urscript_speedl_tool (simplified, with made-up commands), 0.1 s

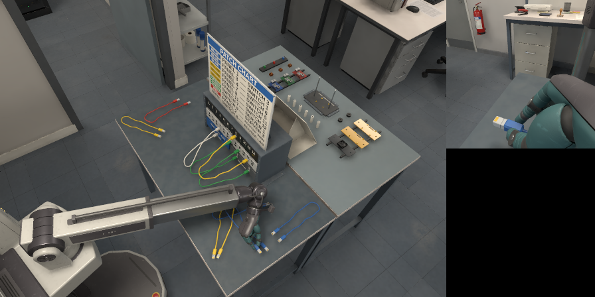R 141 1342 484, 38 79 -48, -78 -1 -62, 0, tips 18 41 122, 15 65 123, 7 32 72, -8 28 64, -17 31 56. Base. Camera 1400, 0 80 59, 100 0 0

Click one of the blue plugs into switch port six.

speedl(in_tool([0.007, 0.012, -0.131, 0.16, 0.00, -0.20]), a=5)
rq_move(255)
set_thumb([0.000, 0.000, 0.000])
set_index([0.000, 0.000, 0.000])
set_middle([0.000, 0.000, 0.000])
set_ring([0.000, 0.000, 0.000])
set_little([0.000, 0.000, 0.000])
set_base([0.000, 0.000, 0.00])
